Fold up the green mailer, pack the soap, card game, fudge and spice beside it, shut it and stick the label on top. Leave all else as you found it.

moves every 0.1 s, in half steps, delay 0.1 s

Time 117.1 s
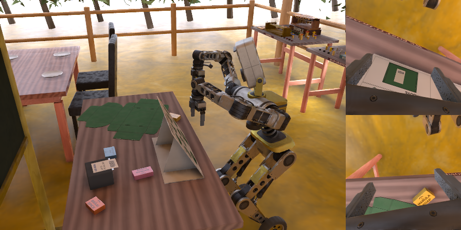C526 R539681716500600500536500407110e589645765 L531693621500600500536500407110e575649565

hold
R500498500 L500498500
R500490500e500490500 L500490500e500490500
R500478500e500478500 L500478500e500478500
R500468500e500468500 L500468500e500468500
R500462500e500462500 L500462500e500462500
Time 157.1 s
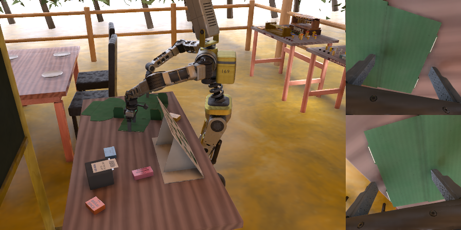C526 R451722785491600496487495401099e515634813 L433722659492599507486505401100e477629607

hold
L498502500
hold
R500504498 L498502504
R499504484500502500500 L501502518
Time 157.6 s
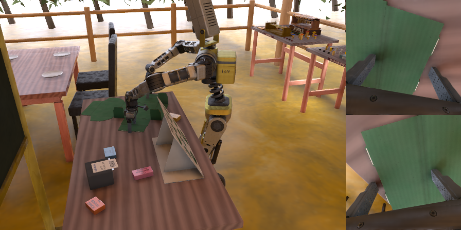C526 R451723785491600497487496401099e515635813 L433723659492600506486505401100e476630608

R500504470 L502502534
R500502468 L502502532
R499500478 L501500520500502500500
R499494478500500500500 L501492520498502502500
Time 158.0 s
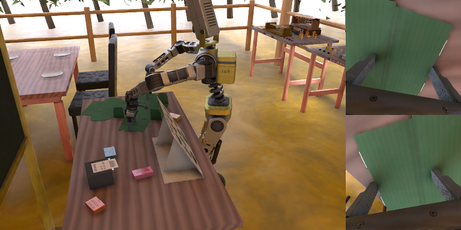C526 R451723782491600499486498401100e513636812 L434724662492600504486503401101e475631611

R497484478506500500500 L501482522496500502500
R494468474508500499500 L504468526494500502500
R494458466508500499500 L506458532492500503500
R493458460512500497500e489490491 L506456538488500503500e484470537
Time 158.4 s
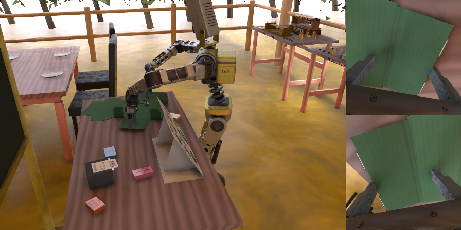C526 R451718781492599509484507402101e511632810 L434718664490599494487493401101e473627614

R493464458512498497500e468476474 L506464538490500501500
R497480484494498500500 L503478512506500500500
R503498516476498504500 L497496480522502497500
R508526536472498504500 L494526464528502496500
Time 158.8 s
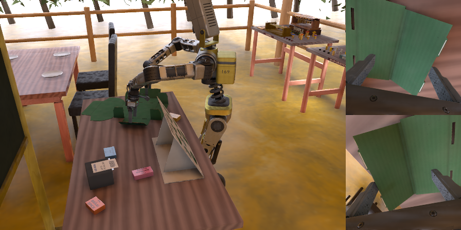C526 R450713779493599511485510402099e508629808 L434713665490599492487491401100e472623617

R506548536476498504500 L494548466524502496500
R503552520486498503500 L499554480
R500540506 L500540496504500500500
R500522498 L500520502
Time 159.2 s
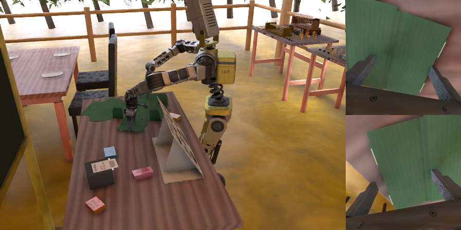C526 R451722784491600497486496401099e515634813 L433722660492600505485504401100e476629608

hold
hold
R498490500 L500494500
R500480498 L500484498
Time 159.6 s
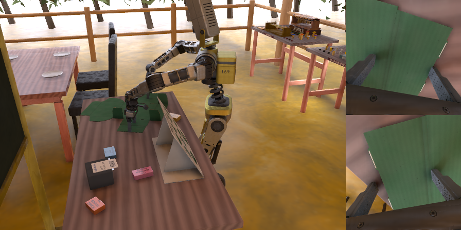C526 R452723784491600497486496401099e515636813 L433723660492599505485504401100e476630609

R500480494 L495480490502502500500
R499492490500502500500 L491490483
R497512490 L491512489e500502500
R500526494e489506491 L498526498e493506512
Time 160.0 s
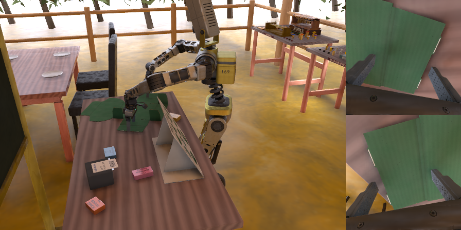C526 R451720783490600497485496401099e515634813 L432720658492599506485505401100e477629607

R500520500 L500518504e495506510
hold
L500502500
hold
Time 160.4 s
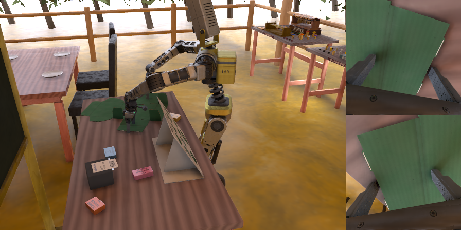C526 R451723782491600497485496401099e514635812 L432723658492599506484505401100e476630608

R500504498 L500502502
R497502486 L503502512
R494502476 L504502524
R494502474 L504502526
R497502482 L503500518500500500500
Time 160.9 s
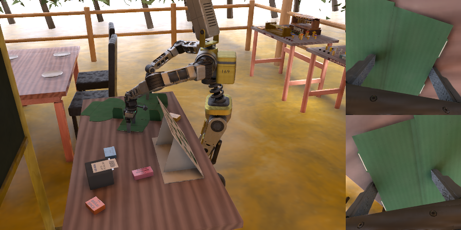C526 R451723780491600498485497401100e513635811 L432723660492600505485504401100e475630610

R497494482502500500500 L503492520498500500500
R497484480506500500500 L503484520496500502500
R496470476508500499500 L504470526494500502500
R494462470508500499500 L504458532492500501500
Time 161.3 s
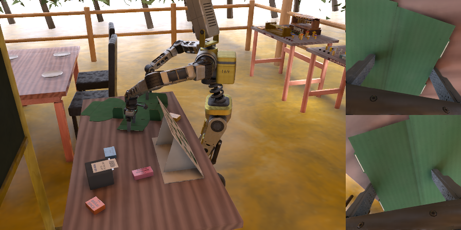C526 R451721779492600504484503401100e511633810 L432721661490600499486498401101e474628612

R494462464512500497500 L505458540488500503500
R494466466514500497500 L504464538488500503500
R500480496498498500500 L501478510504502500500
R506496528480498503500 L496496476522502497500
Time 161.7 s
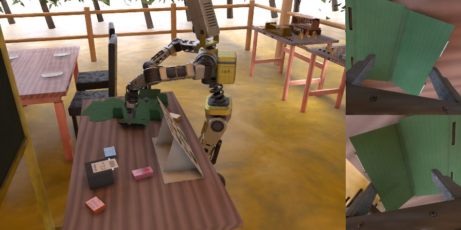C526 R450713775493599514483513402100e507630806 L433713665489599488486487402100e472624618

R509524540474498504500e545512537 L495524460526502496500e526516440
R506548534478498503500e532522522 L496550464522502497500e517528461
R503554520488498503500e514526507 L495554480514502497500e507528484
R500540506e500518498 L498542494
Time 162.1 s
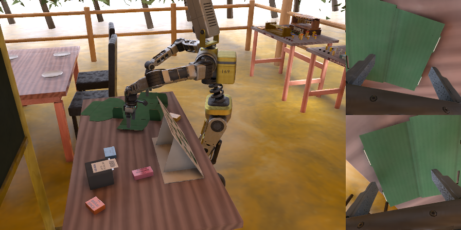C526 R451718781491600499485498401099e514633812 L432718659491600504485502401100e476627608

R500520500 L500520500
R500506500500500500500
hold
hold
R499500492 L501500514
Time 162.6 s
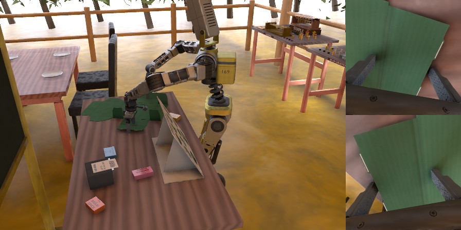C526 R451723782490600497485496401099e514635812 L432723658492599506484505401100e476630608

R497496484498500500500 L502496524502500500500
R497480484490500501500 L501478522508502499500
R497458488484500503500 L503458514516502497500
R497438480476498506500 L505438520524502496500
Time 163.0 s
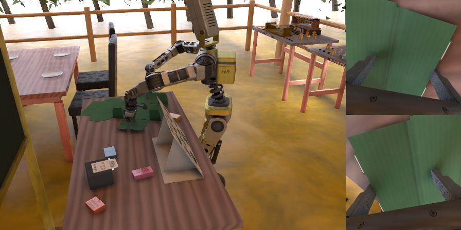C526 R451722780491599495485493401100e514635812 L432722661492599508484507402100e476630609

R498428474472498504500 L506428524528502496500
R496424466472496504500 L506424532528504494500e518482471
R493426460472496504500 L509424540528504494500e513482479
R493430456472498506500 L509428546528502496500e511488483
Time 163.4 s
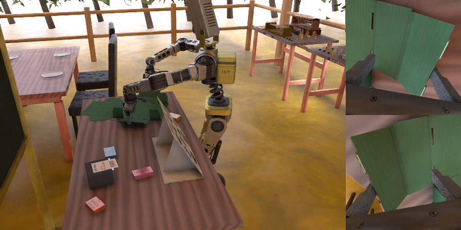C526 R450707775488596476487475404099e519631817 L433707666495596527483526405100e480627602

R493436452474498506500e508496505 L509434549528502496500e507494489
R490442445476498504500e498494500 L510442555524502496500e498496500
R490454437480498501480 L510452561520502497480e493496511
R488472433 L510472565512502497500e485496521
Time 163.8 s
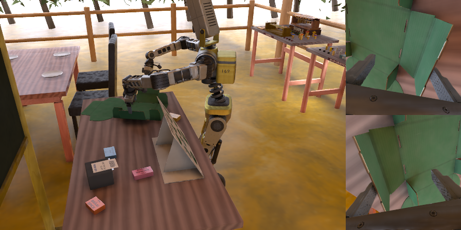C526 R449692764485589458490456411099e521629818 L435692677498589545482544412100e482624600

R488492433496500500469 L510492567504500500480e476498536
R488510437506500500500 L510510565492500501500e471492548
R488520439514502499490 L510518563484500501490e468486560
R488518437522502497500 L508518564478498503500e465480576
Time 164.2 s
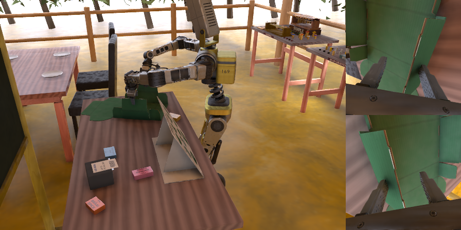C526 R447689750485588456490454412059e514628813 L437689691499588547482546413060e477623607

R488512439526502496495 L508514562476496506495e469474582
R488506445524502496500 L508506556476496506500
R493500456522502497485 L507500544478500505485
R497484482514502497500 L501484516484514505500
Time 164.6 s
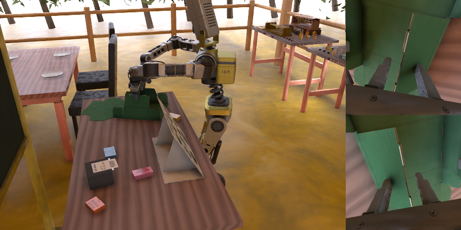C526 R444692737487595472488470405044e502625801 L439692704496595531483530406046e470618625

R501466510508502499500 L493470486490530507500
R506448532506500500500 L486454465491546509500
R506440534508500497500 L481448455487558511500
R496466504512500497500 L471456458487564513500e505480490
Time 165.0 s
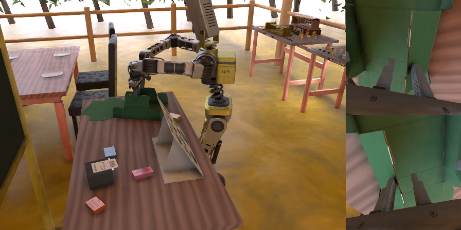C526 R444686737488597480487479403030e501620799 L438686703496597522462519409031e469615628

R484504469514502497500 L460478465487566513540
R477536451512502495500e458502437 L442506474485566513540
R477556449510500497540 L433528484485566513540
R479568455510500499540 L433542490485566513520
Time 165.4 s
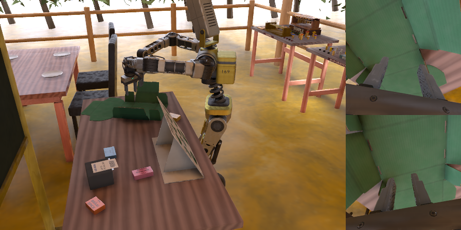C526 R442684733491599489485488402029e496617791 L429681695496599514423505437070e470613628

R481576459508500497540 L435550492485566513500
R482578465508502497540 L437556494485566513500e491536551
R482578467508502499534 L442560498487564513500e495536548
R484578471508500499500 L450568497489556513500
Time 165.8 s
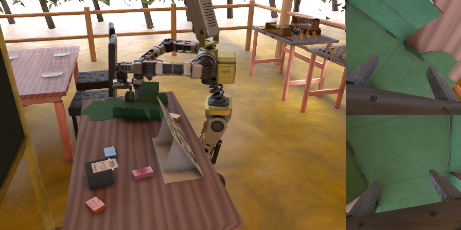C526 R438700724493600496485495401105e489626777 L415692693492600506402493482090e467621638

R486576475508500499500 L460574497491544511500
R489570485 L476574500494526506500
R493560492 L490568503
R498544498 L498552502
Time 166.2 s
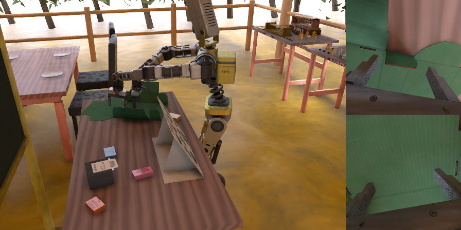C526 R435717719493600501484500401109e487636765 L406707693487599503402487515090e467632647

R500528498e501512490 L500534500500500502500
R500512498500500500500 L498516500
R500506500 L500506500
hold
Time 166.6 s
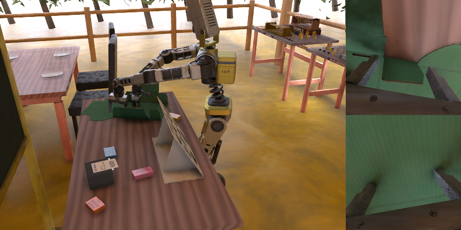C526 R434723719493600501484500401109e487640763 L406715693486599503402486515090e468637649

hold
R500514500 L508500501
R500520500 L518500505
L516500503
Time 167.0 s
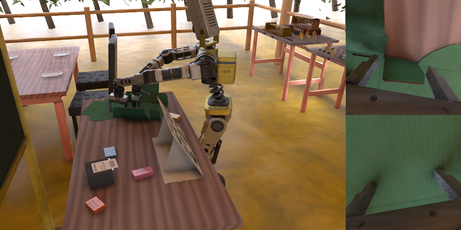C526 R434723719493600501484500401109e487640762 L407715693486599503402486515090e468637648

L508500499
L510496497
L514488497500502496500e495480490
R500522500 L520480497500502494500e497474484
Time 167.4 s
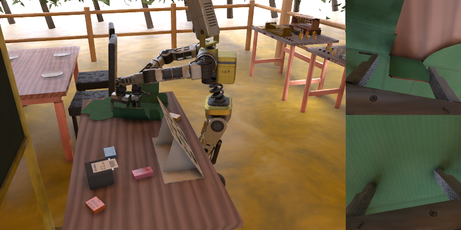C526 R434723719493600501484500401109e487640762 L410714693485599503402485515090e467635645

L528474496500500494500
L534474494498500494500
L540476493497500492500
L544480493499500492500
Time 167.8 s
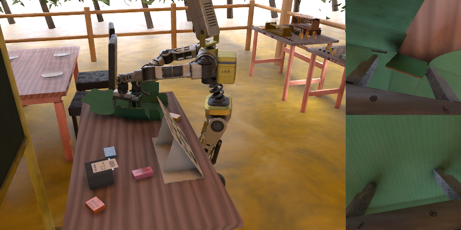C526 R434723719493600501484500401109e487640762 L415708692487599502402487516090e467629641

L546484491499500492500
L548492491497500492500
L548498491497500492500
L548506491497500492500
